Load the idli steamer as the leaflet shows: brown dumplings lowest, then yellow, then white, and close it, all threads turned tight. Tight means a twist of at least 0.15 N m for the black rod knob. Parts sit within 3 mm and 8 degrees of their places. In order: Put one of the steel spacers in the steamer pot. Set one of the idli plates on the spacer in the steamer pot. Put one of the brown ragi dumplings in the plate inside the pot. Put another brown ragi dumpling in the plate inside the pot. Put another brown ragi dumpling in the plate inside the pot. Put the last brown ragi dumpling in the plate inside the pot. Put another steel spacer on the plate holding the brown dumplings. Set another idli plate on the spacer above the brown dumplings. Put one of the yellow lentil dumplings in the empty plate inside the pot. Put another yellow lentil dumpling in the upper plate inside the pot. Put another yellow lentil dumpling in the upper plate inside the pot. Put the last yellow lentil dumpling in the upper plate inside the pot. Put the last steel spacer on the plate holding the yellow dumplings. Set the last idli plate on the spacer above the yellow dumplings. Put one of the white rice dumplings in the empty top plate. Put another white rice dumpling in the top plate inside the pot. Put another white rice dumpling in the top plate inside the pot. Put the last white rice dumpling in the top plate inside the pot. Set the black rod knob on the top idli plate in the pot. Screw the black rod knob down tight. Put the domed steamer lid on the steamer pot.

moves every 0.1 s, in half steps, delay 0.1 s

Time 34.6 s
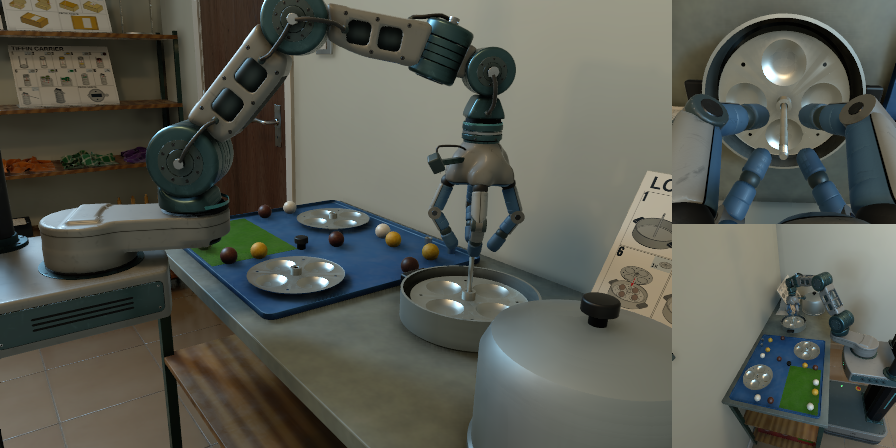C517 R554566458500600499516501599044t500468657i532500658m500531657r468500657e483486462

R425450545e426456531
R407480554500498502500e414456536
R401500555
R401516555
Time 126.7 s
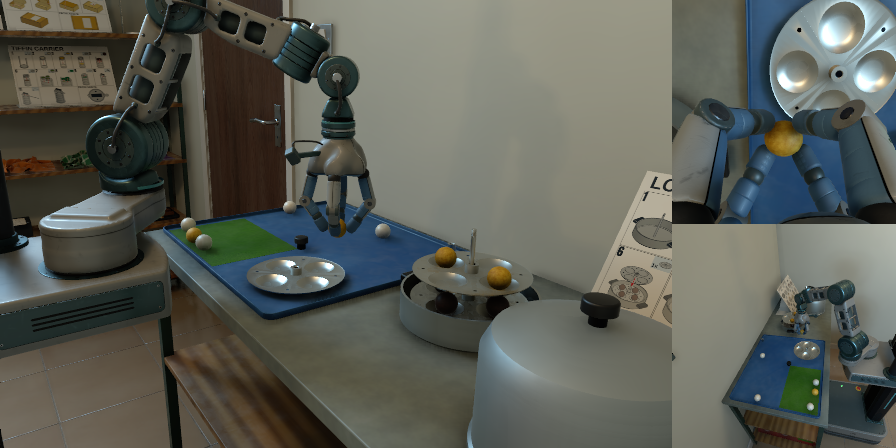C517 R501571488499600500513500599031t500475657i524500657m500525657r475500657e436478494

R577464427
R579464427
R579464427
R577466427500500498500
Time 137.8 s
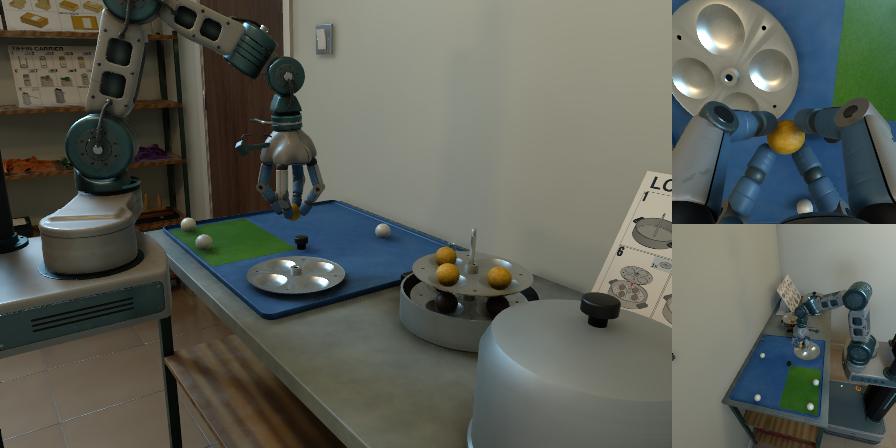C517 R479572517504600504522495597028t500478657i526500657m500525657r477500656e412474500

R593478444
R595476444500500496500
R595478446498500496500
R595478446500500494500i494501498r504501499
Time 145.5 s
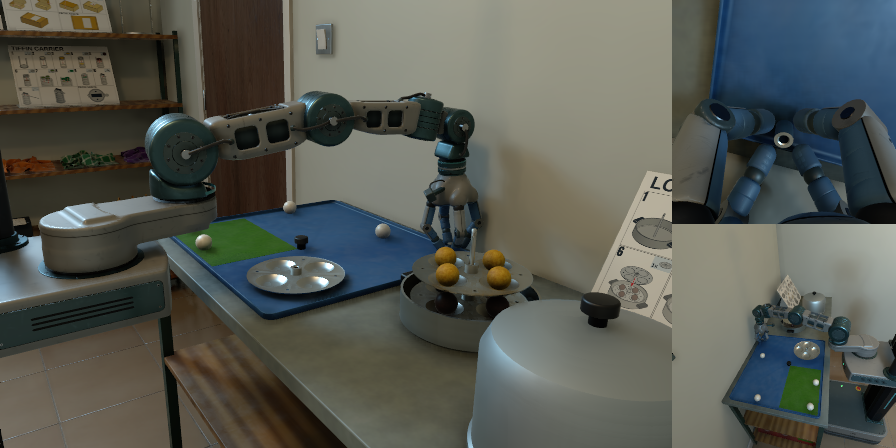C517 R564597538507600504488497599031t500475657i525500658m500525657r475500657e492526508

hold
Rt500504500m500495500r505500500
Rt500504500i494500500m500495500r505500500
Rt500504500i494500500m500495500r505500500
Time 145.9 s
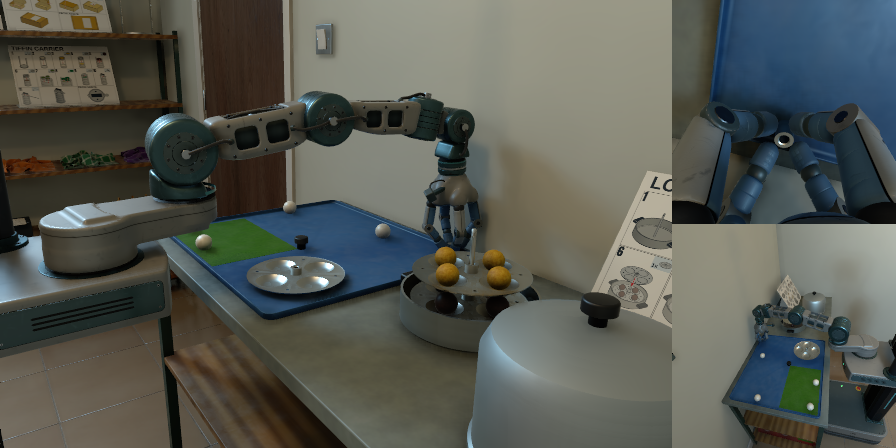C517 R564597538507600504488497599022t500479657i520500658m500520658r479500657e492526508

Rt500504500i494500500m500495500r505500500
Rt500504500i497500499m500495500r505500500
Rt500501500m500499500r501500500
Rt500503498i491500495m500493496r507500496
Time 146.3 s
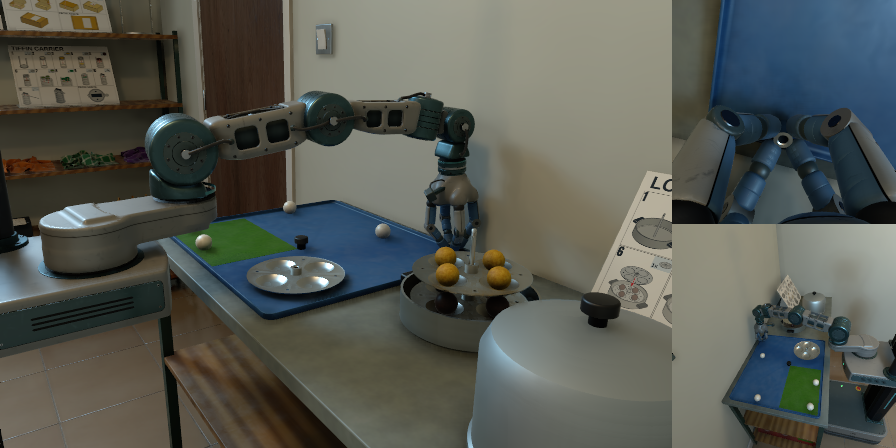C517 R564597538508600504488497599015t500483658i516500658m500516658r483500658e492526508

Rt500507495i485500492m500487492r513500492
Rt500510494i481500490m500482490r518500490
Ri483500491m500484491r516500491
Rt500508496i483500491
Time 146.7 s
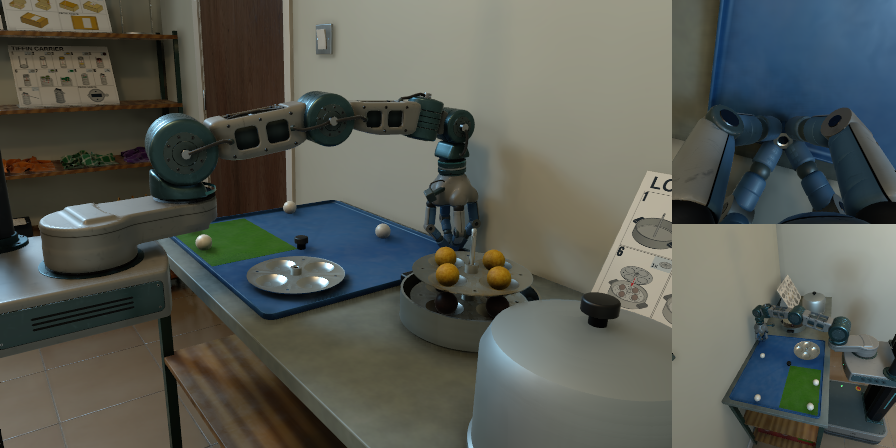C517 R564597538507600504488497599012t500484656i515500657m500515657r484500657e492526508

hold
R500490494
R499472484
R496456462500504500500
R492448438500508502500
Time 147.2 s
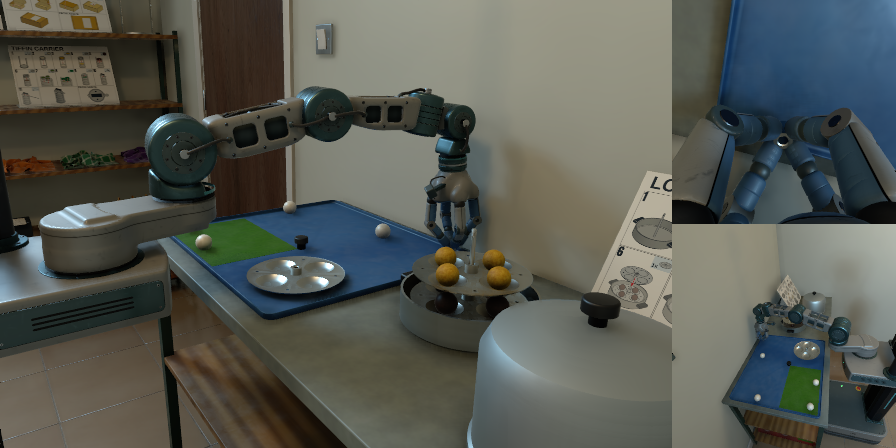C517 R563593536508600504488497599012t500484656i515500657m500515657r484500657e492524507

R491448420500512502500e480448469
R490448410498514502500e480452467
R488450409498516504500e482458463
R488450409498516504500
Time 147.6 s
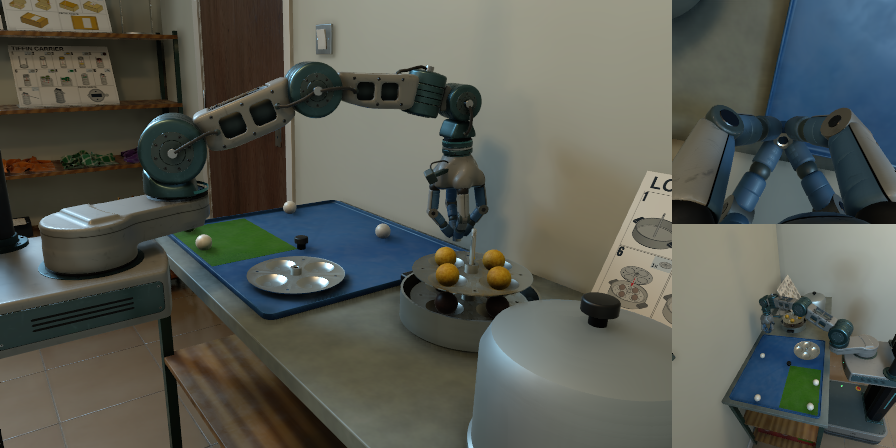C517 R562583519507600503497497600012t500484656i515500657m500515657r484500657e488513501

R490452406498516504500
R490452406498518504500
R490452404498518504500
R490452404498518504500
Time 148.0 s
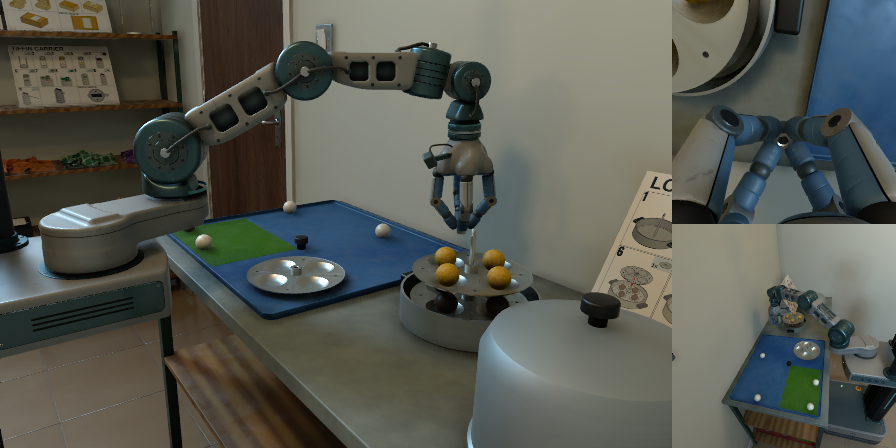C517 R559572499505600502510498599012t500484656i515500657m500515657r484500657e485504493

R490454406498516504500
R490456406498516504500
R490456406500516504500
R490458406500516504500
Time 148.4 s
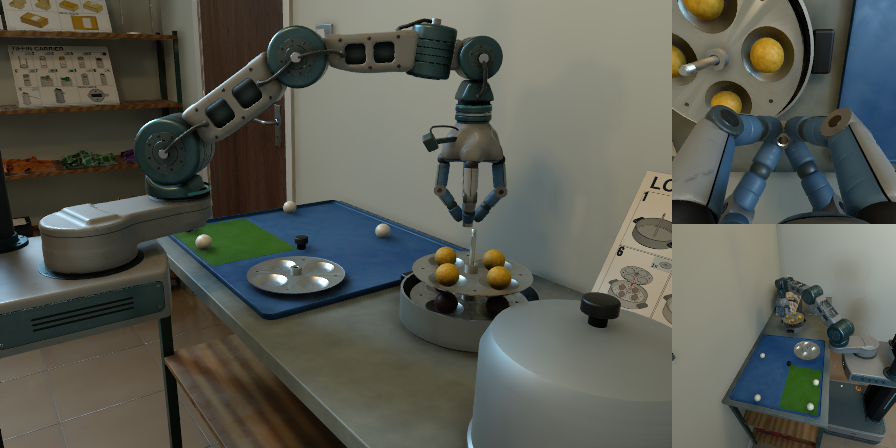C517 R557563480502600501522499598012t500484656i515500657m500515657r484500657e483499483

R492464412500514502500
R493472426498510502500
R494480442498508502500
R495492458500506502500
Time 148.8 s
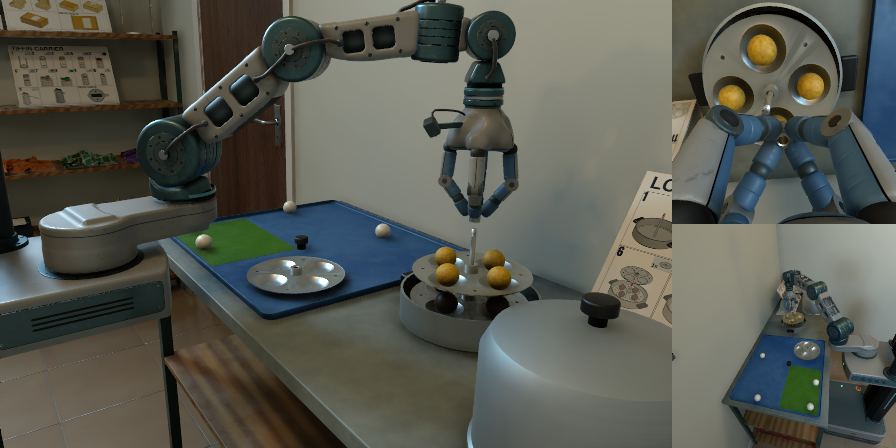C517 R555556462501600500531500595012t500484656i515500657m500515657r484500657e484496474

R498500474
R497502488
hold
R500500502
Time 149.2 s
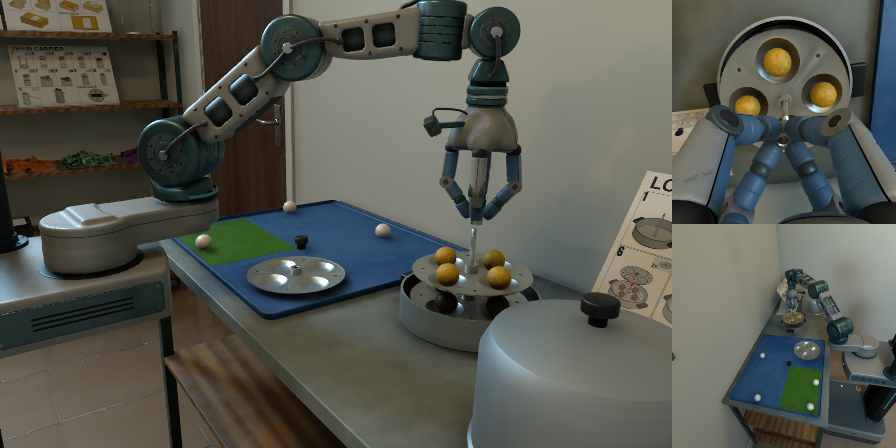C517 R555556457500600500533499595012t500484656i515500657m500515657r484500657e484496471

hold
hold
R500504500500500496500e494506504
R498508502499500492500e485504511
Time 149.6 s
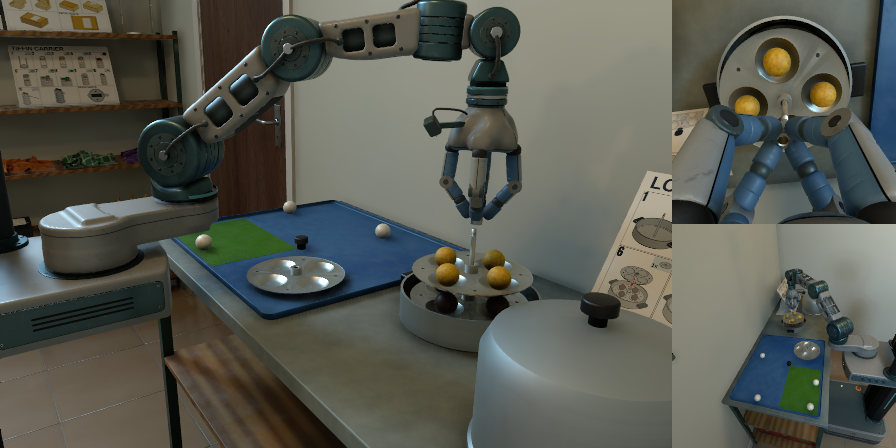C517 R555556458501600500533499595012t500484656i515500657m500515657r484500657e484496471

R498510502499500492500e481500511
R498510500e490500507
R500512498500500502500e500506502
R500510500e504506502
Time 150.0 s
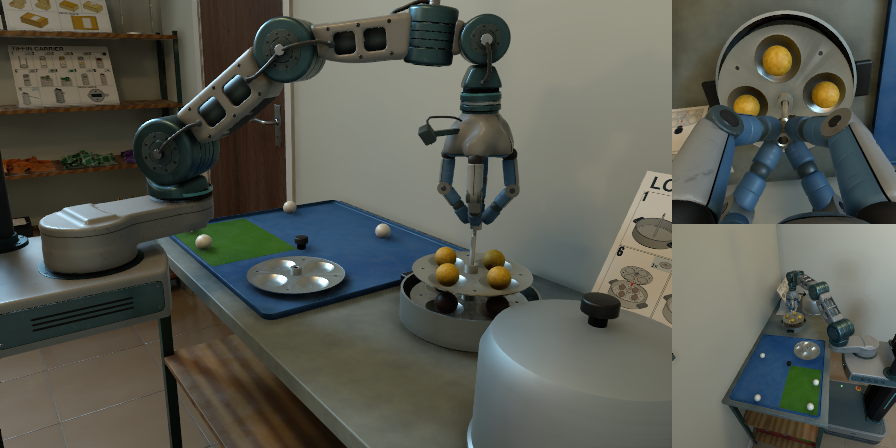C517 R555558458505600500533498595012t500484656i515500657m500515657r484500657e481496472

Re502504502
hold
hold
R502518500498500502500
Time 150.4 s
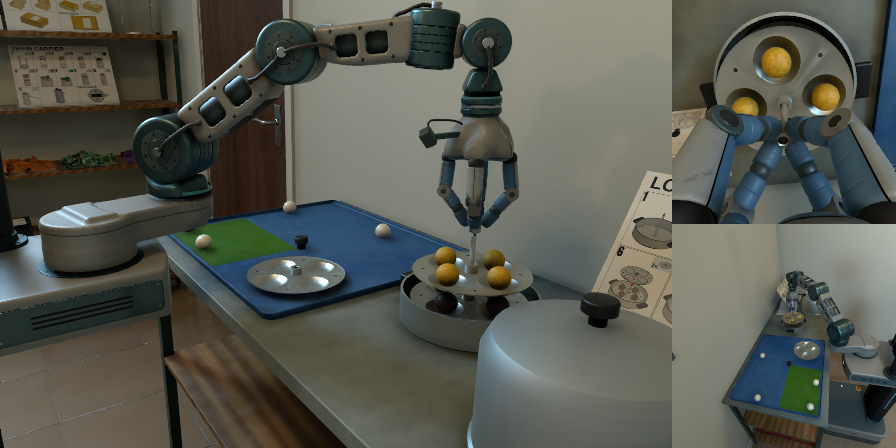C517 R555559458504600500532499595012t500484656i515500657m500515657r484500657e482497472

R504538500498500504500
R504552500498500506500
R504550500
R504542500500500502500
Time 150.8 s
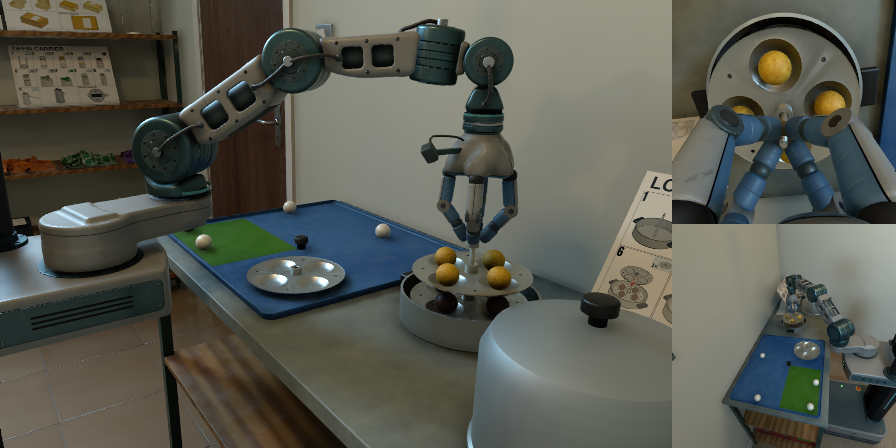C517 R555567458500600500532500595012t500484656i515500657m500515657r485500656e484500473

R504530500
R504516500
hold
hold
